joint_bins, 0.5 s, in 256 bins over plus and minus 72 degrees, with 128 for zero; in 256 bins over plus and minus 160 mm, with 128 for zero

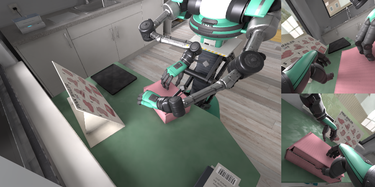R joints 77 15 -93 111 23 -106 106, 451 36 96, 18 -5 -98, 94 -27 19, 46, tips 15 18 125, 21 78 126, 4 80 125, -12 83 122, -27 75 109. L joints 71 17 -64 42 124 -66 -74, 610 10 82, -12 -45 -88, -22 88 -42, 30, tips 15 -24 124, 21 -69 126, 4 -69 126, -12 -69 122, -27 -72 109. Torso joints 229. Base. Camera 934 382 643, -43 -56 -71, -73 67 -9

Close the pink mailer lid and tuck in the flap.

123 131 139 120 146 137 119 122 128 126 128 128 129 128 129 127 128 128 124 128 128 132 128 115 165 134 174 132 161 137 79 128 128 128 128 128 128 128 128 128 128 128 128 128 128 128 127 128 128 128
